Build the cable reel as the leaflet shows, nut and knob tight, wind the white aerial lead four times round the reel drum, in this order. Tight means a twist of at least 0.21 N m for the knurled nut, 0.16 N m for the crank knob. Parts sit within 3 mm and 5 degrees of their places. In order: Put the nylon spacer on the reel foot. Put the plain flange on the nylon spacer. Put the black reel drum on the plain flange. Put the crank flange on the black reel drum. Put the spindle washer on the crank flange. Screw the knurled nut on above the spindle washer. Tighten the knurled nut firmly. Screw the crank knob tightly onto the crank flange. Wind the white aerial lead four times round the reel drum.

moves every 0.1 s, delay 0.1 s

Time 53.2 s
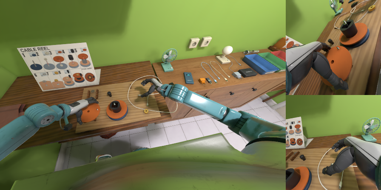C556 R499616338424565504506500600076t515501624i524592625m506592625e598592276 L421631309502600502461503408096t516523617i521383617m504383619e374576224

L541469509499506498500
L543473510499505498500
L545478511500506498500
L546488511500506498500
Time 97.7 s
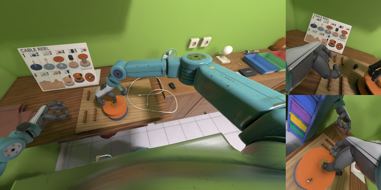C556 R449617319498600499402498480042t525512625i524569625m506568625e543557316 L403611306563554555565500424018t517476606i517430608m506456574e385581189

R510504496t495533491
R507504489t494527492e514500502
R500503484t493521493
R494503481t496517494
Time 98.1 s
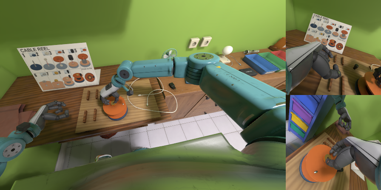C556 R455617318497600499402497480023t519531622i524569625m506568625e549557316 L403611306563554555565500424018t517476606i517430608m506456574e385581188

R486503482t500514495
R480503485t505514496
R477503491t508516496
R477504498t511521496
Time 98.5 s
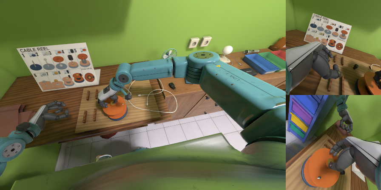C556 R452617314497600500402497481033t505521623i524569625m506568625e547556316 L403611306563554555565500424018t517476606i517430608m506456574e385581188

R481505506t513526495
R487506510t512532495
R494506512t509536493
R500506512t504539492
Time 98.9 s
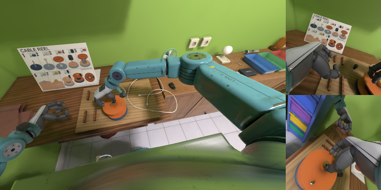C556 R448617317498600500402498481045t517509625i524569625m506568625e541557316 L403611306563554555565500424018t517476606i517430608m506456574e385581188

R506505509t500540491
R510505503t497537491
R509505496t496532491e516501502
R506505489t494526492
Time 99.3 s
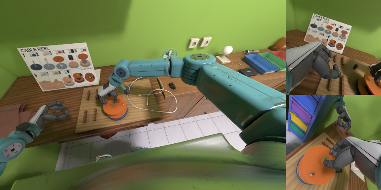C556 R453617320497600499402497480030t524524624i524569625m506568625e546558316 L403611306563554555565500424018t517476606i517430608m506456574e385581188

R500504484t494520493
R494503481t497516494
R486503482t501514495
R480503484t506513496
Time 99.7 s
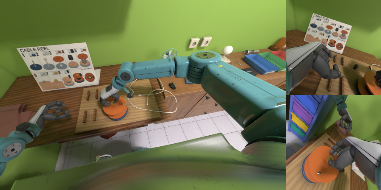C556 R455617316496600500402496481024t509530622i524569625m506568625e550557316 L403611306563554555565500424018t517476606i517430608m506456574e385581188

R478504491t509515497
R478505498t512520497
R481505505t514525497
R486505510t513531496
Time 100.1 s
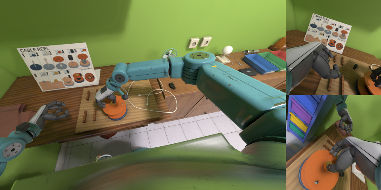C556 R450617315497600500402497481043t508511624i524569625m506568625e543557316 L403611306563554555565500424018t517476606i517430608m506456574e385581188

R494505512t510536494
R501505512t505539493
R507505508t500538492
R510506502500500503500t498535492
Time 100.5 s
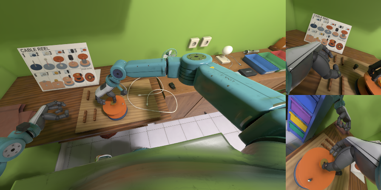C556 R449617320498600499402498480041t524513625i524569625m506568625e543557316 L403611306563554555565500424018t517476606i517430608m506456574e385581188

R510505495t496530492e516501502
R508505490t495524493
R505507492500500499500t495519493
R503508496500500496500t498514495
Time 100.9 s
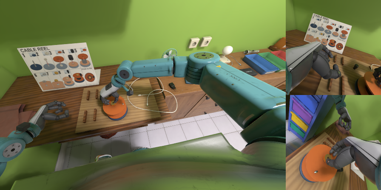C556 R455617318497600500402497480023t518531623i524569625m506568625e549557316 L403611306563554555565500424018t517476606i517430608m506456574e386581188

R501507498t500509497
R499506498t501504499
Rt501501500
R498506498500500500500t501498501
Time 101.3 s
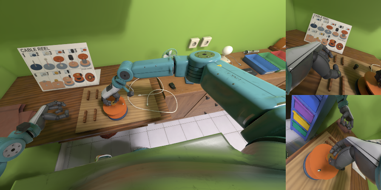C556 R457618318500600500402500480018t514536620i524569625m506568625e549556317 L403611306563554555565500424018t517476606i517430608m506456574e386581188

R499506499t502495502
R499505498500500501500t502493502
R496503491499500503500t503490503
R492500484498500505500t503489503 L500500500
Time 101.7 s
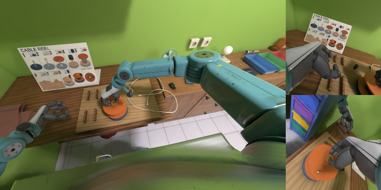C556 R456618317499600501402500480022t513532622i524569625m506568625e549556317 L403611306563554555565500424018t517476606i517430608m506456574e386581188

R488501483t505490502
R485503488499500502500t508494501
R483504496
R483503505t505502500
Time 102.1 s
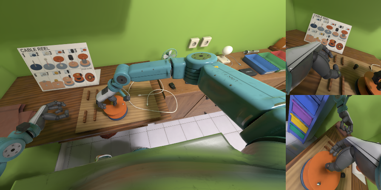C556 R451617312496600500402496480038t517516624i524569625m506568625e547557316 L403611306563554555565500424018t517476606i517430608m506456574e386581188

R488502513t501503500
R495501518t497503500
R502501520t495503500
R510501520t492499501
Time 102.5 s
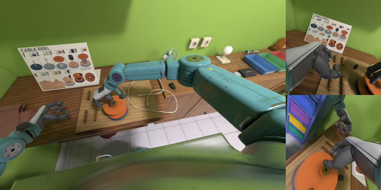C556 R446617316495600499402495480030t527524623i524569625m506568625e542559315 L403611306563554555565500424018t517476606i517430608m506456574e386581189

R517502514t491494501e514498503
R520503505t488490502e517497504
R520504498t486484502
R515505490t489484502
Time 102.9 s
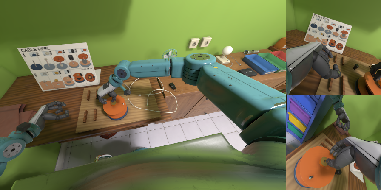C556 R452616319494600499402494480024t517530623i524569625m506568625e546558316 L403611306563554555565500424018t517476606i517430608m506456574e386581188

R508505487t493482502
R502506485t497482502
R495506486t502483502
R489506490
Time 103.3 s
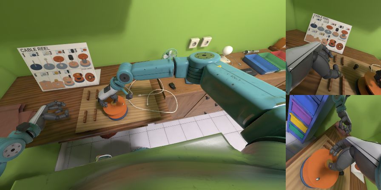C556 R453616314494600500402495480033t504521623i524569625m506568625e550557317 L403611306563554555565500424018t517476606i517430608m506456574e386581188

R486507497t508490502
R486507504t512496501
R490507511t514503501
R495507515t512510501
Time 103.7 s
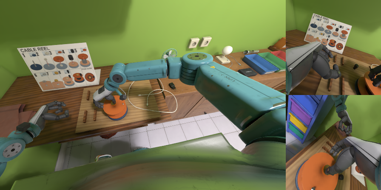C556 R447616314496600500402496480051t510503624i524569625m506568625e543557316 L403611306563554555565500424018t517476606i517430608m506456574e386581188

R502507516t508516500
R508507515t502520500
R514507511t499521499
R517507504t497517499
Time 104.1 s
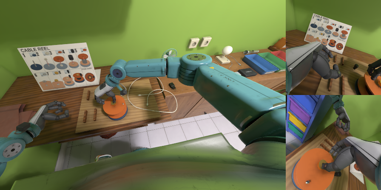C556 R449616320497600500402497480040t523514624i524569625m506568625e542558316 L403611306563554555565500424018t517476606i517430608m506456574e386581188

R516507496t495511499e520502502
R513507489t493505499e516500502
R507506484t495500500
R500506482t498495501
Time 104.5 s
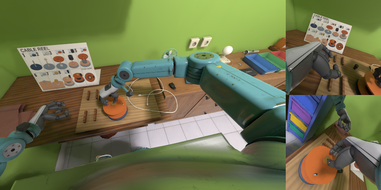C556 R454617317495600500402495480023t514531622i524569625m506568625e549557316 L403611306563554555565500424018t517476606i517430608m506456574e386581188

R492505484t502492502
R487505489t505491503
R485506496t507492503
R485507503t509495502
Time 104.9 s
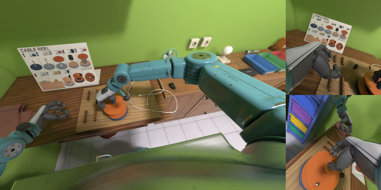C556 R450616313495600500402495480033t509521623i524569625m506568625e547557316 L403611306563554555565500424018t517476606i517430608m506456574e386581188

R489508510t509499501
R494508515t507504500
R502508516t503507500
R509508516t497509500
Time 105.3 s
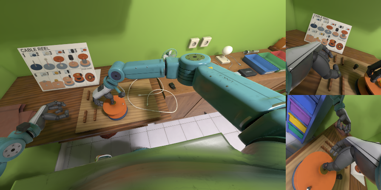C556 R447616317496600499402496480041t524513625i524569625m506568625e541557315 L403611306563554555565500424018t517476606i517430608m506456574e386581188

R515508513t493509500
R518508506t490505500
R517507498t489500500e519500503
R515506493t489493501
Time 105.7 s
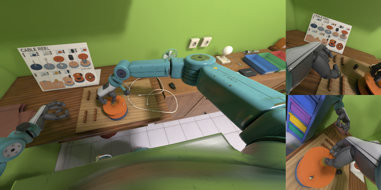C556 R452617319495600499402495480022t524532623i524569625m506568625e546558316 L403611306563554555565500424018t517476606i517430608m506456574e386581188

R513508495501500497500t489487502
R511509500501500494500t492482503
R508510502t494479503
Rt495475503
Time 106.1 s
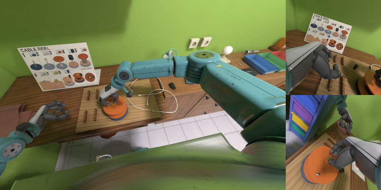C556 R455617317499600500402499480019t514535621i524569625m506568625e549556317 L403611306563554555565500424018t517476606i517430608m506456574e386581188

Rt497473503
Rt498472503
Rt499472503
R501503500t502494501i500501500m500502500
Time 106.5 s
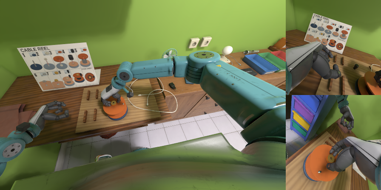C556 R457619317500600500402500480041t511513624i524569625m506568625e549556317 L403611306563554555565500424018t517476606i517430608m506456574e386581188

R496496492500500503500t504511500m500503500
R491493485499500505500t504515500i500502500
R487496486499500504500
R484499491t501505500
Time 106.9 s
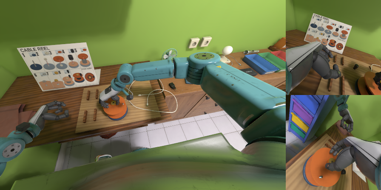C556 R454618313496600499402496480038t514519624i524571625m506571625e550557316 L403611306563554555565500424018t517476606i517430608m506456574e386581188

R483500499t500504500
R483500506
R488501513t497506499
R495501518t494505499
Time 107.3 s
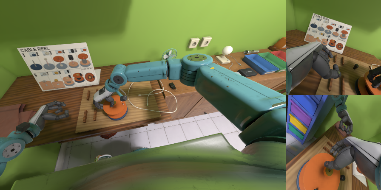C556 R447617313495600499402495480035t520521625i524571625m506571625e544558316 L403611306563554555565500424018t517476606i517430608m506456574e386581188

R503501520t493502499
R510502517t494498500
R516502511t495495501
R519502504t496491502e517497504
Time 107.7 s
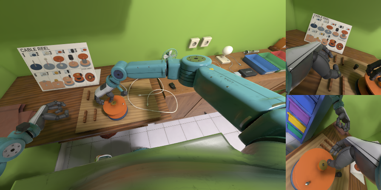C556 R449617320495600499402495480026t514531622i524571625m506571625e543559315 L403611306563554555565500424018t517476606i517430608m506456574e386581188

R518502495t499489502
R514502488t502489502
R507503483t504491502
R500502483t505494501
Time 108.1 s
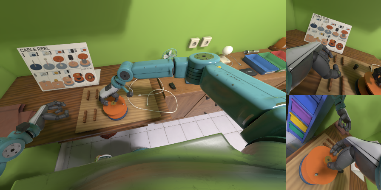C556 R455617317495600500402495480035t510521624i524571625m506571625e549558316 L403611306563554555565500424018t517476606i517430608m506456574e386581188

R492502485t506498501
R486501491t504501500
R483500498t503503500
R484500506t501505499
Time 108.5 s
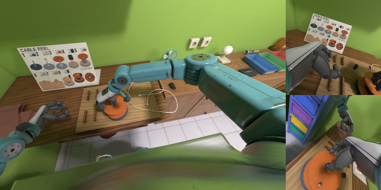C556 R451618312495600499402495480041t517516625i524571625m506571625e547558316 L403611306563554555565500424018t517476606i517430608m506456574e386581188

R488500513t498507499
R494500518t495508499
R501500520t493508499
R508501521t487507499
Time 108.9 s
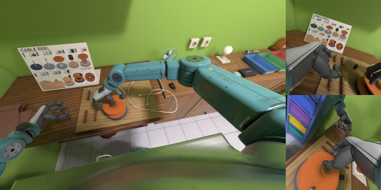C556 R447617316495600498402495481037t528520624i524571625m506571625e542559315 L403610306563554555565500424018t517476606i517430608m506456574e386581189

R515502517t484503500
R519503511t481498501e518498503
R519503504t479494501e518497503
R517504499t478490501e516497503
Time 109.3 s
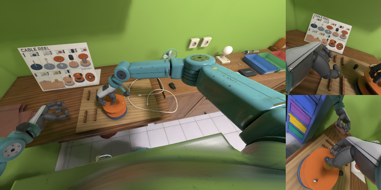C556 R452617318495600498402495481023t527534622i524571625m506571625e546559316 L403611306563554555565500424018t517476606i517430608m506456574e386581189

R514507501502499497500t478486501
R511508506502500494500t479483501
R507506508t480482501
Rt487491499
